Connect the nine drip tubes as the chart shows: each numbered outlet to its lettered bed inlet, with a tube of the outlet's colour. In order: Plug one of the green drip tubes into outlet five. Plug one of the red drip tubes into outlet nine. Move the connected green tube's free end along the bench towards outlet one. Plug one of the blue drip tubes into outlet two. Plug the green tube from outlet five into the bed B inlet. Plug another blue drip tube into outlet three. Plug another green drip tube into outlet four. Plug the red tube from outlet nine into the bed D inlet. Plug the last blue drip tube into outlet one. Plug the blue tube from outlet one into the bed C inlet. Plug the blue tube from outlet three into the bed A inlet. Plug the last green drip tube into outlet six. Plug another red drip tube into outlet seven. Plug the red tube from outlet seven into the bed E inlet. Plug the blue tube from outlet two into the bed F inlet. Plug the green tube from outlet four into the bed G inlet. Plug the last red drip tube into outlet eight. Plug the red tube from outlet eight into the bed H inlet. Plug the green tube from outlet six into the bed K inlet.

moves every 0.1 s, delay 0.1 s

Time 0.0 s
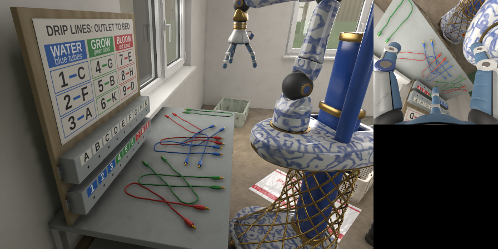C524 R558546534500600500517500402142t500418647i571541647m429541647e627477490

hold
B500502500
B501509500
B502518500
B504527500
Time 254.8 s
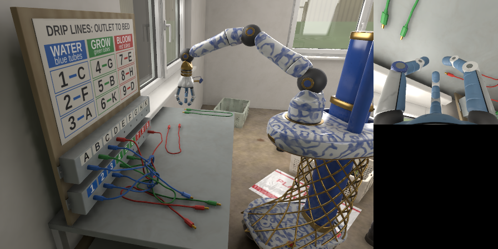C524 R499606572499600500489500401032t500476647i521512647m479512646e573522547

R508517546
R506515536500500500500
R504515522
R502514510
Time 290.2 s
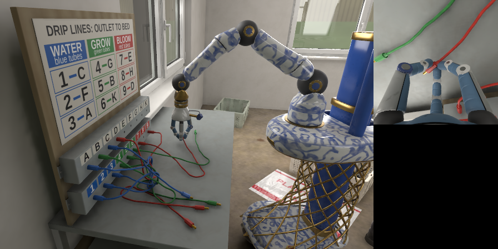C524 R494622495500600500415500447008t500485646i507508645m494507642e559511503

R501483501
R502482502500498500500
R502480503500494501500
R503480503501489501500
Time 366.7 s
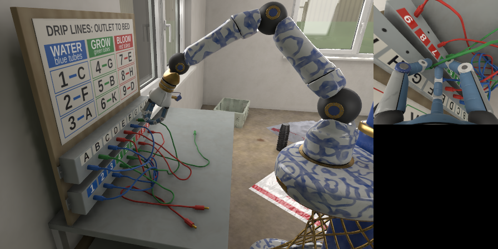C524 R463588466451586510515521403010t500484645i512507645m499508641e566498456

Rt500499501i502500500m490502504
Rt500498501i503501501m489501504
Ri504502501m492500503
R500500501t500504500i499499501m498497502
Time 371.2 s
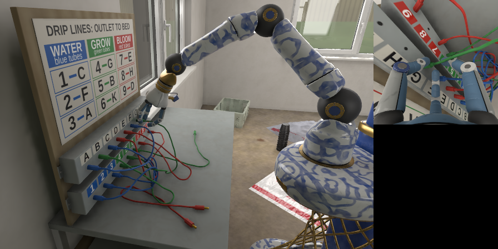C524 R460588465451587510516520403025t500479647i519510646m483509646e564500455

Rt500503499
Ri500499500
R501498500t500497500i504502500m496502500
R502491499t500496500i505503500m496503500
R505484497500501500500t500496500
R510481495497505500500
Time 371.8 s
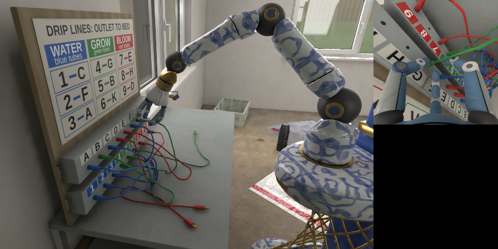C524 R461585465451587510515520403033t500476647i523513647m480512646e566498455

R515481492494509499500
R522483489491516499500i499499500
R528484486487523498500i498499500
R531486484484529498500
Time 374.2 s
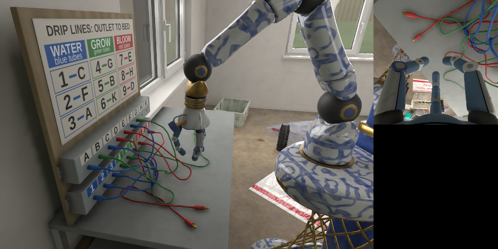C524 R504593404496600501475498597033t500475646i522512646m479512646e573484416

R509521477499523496500
R507522482499515498500
R505526485499508499500
R503531488
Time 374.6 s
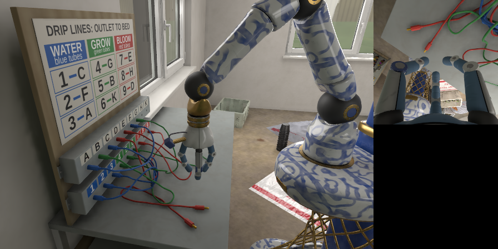C524 R508603396500600500500500600033t500475646i522512646m479512646e567488411

R501535490e481514495
R501529493e483513497
R501520496
R501510498
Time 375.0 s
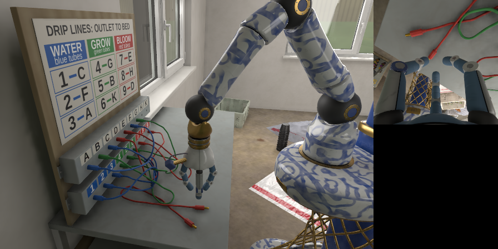C524 R508615393500600500500500600033t500475646i521512646m479512646e560493409

hold
hold
R500499500
R500501500
R499508500
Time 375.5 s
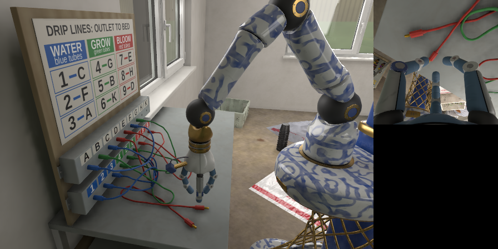C524 R508616392500600500500500600033t500475646i521512646m479512646e560494409

R499515500
R498520500
R499522501500499500500
R499520501
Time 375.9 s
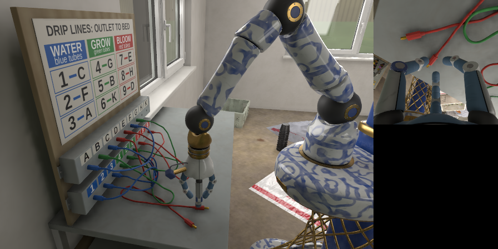C524 R508623392500600500500500600033t500475646i522512646m479512646e555498408

R500515500
R500508500
hold
Rt500504500i497498500m503498500
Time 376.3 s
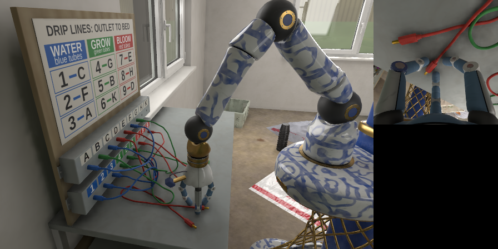C524 R507628393500600500499500600033t500476646i521512646m479512646e553500407

hold
Rt500504500
Rt500505500i497498500m503498500
Rm503498500
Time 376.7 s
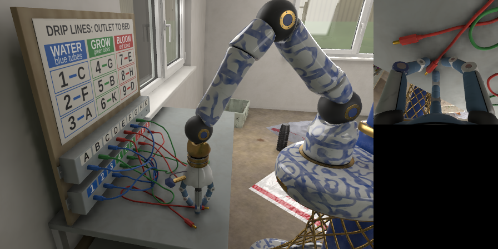C524 R507628392500600499499501600026t500478647i518511646m482511646e553500408

Rt500505500i497498500m503498500
Rt500505500i497498501m503498501
Rt500505500i497498501m503498501
Rt500505500i497498500m504498500
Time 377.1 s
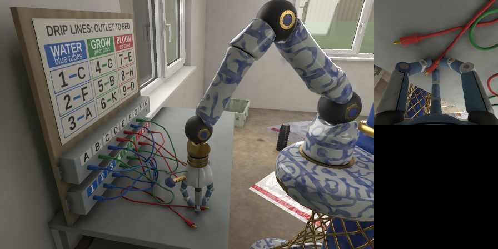C524 R507627392500600499499501600019t500483647i515508647m485508647e553500408

R501504501t500500499i495498500m500501500
Rt500505498i495498498m505498498
Rt500513494i487492492m515491492
Rt500520490i480488486m523486485
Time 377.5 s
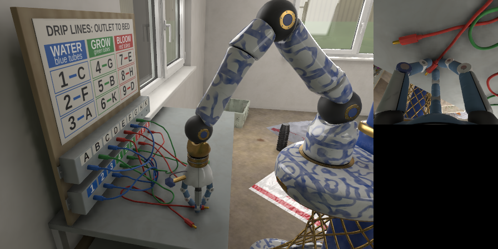C524 R507628392500600499499501600013t500484646i511507645m489508646e553500408

Rt500522488i478486483m524485482
Rm519486485
Ri481487485
R501501502i481487486
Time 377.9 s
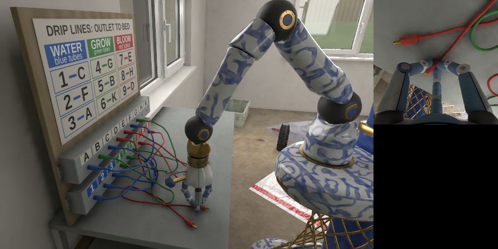C524 R507628392500600499499501600007t500484646i508506643m495507643e553500408

R501497502
R501492501
R500488500t500519490i484489488m513488489
R500488500t500515493i488491492m509490493
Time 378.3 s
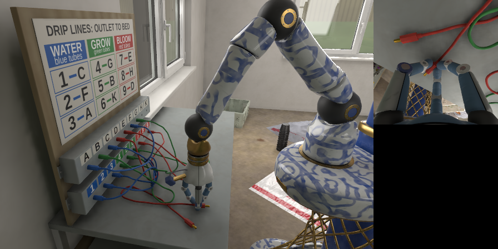C524 R507625393500600500499500600007t500485646i508506644m495507643e555498408

R500490500
R500493500
Rt500516492m510490492
hold
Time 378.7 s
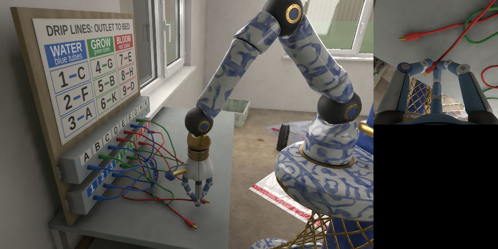C524 R507622393500600500499500600007t500484646i508507644m495507643e557497408

hold
R505500503500499500500
R509499506500497500500
R512498508501496500500
R513499508501496500500
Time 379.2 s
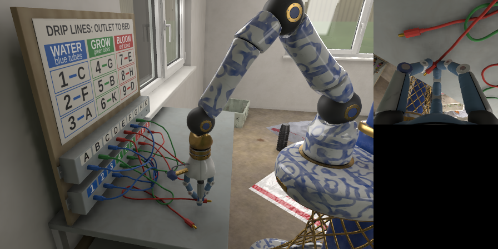C524 R510622394500600500496500600007t500484646i508507644m495507643e558495409

R514499509501495500500
R515498511500494499500
R516498513501493499500
R517498514501492499500
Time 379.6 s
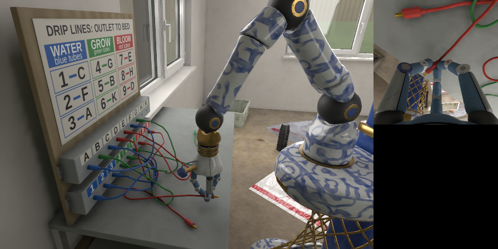C524 R516621398501600501488499599007t500484646i508507644m495507643e561492411

R516497517501491499500
R514497520501490499500
R512496522501488499500
R511496524501487498500
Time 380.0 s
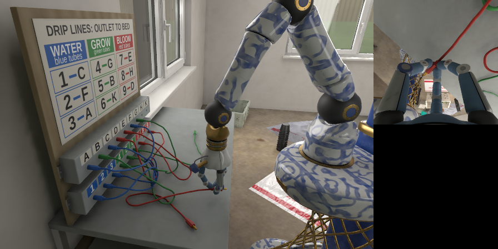C524 R523620406501600503474498597007t500484646i508507644m495507643e565489416

R510495527501486498500e507495518
R509495529502485498500e508495518
R507495531502484499500t500517491i486490490m511489491
R506494532502483498500t500519490i484489488m514488489
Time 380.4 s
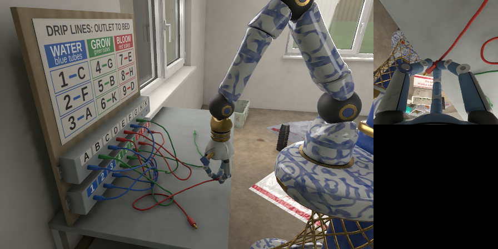C524 R527618418503600505454497589007t500484646i508507644m495507643e569487423

R505493534502481497500t500517491i486490490m511489491
R503493535501480497500t500519490i484489488m513488489
R501492537501480498500t500521488i482487486m516487487
R499491539502479498500t500522488i480487485m517486486
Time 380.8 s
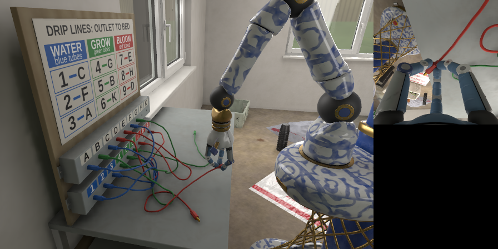C524 R529615433504600508431497572007t500484646i508507644m495507643e572485431

R496490539502479497500
R494489540502480496500
R492488541501481497500
R491488540501482497500
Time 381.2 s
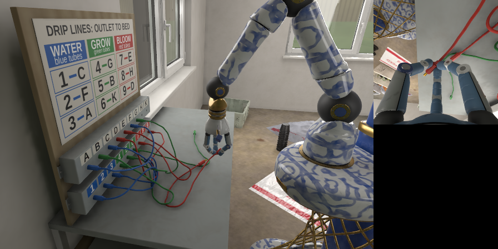C524 R527611451506599511412499548007t500485646i507507644m495507643e575486438

R490489538501484498500
R491489534501487498500
R493491527501491498500
R495494518501495499500t500519490i483488488m514487489
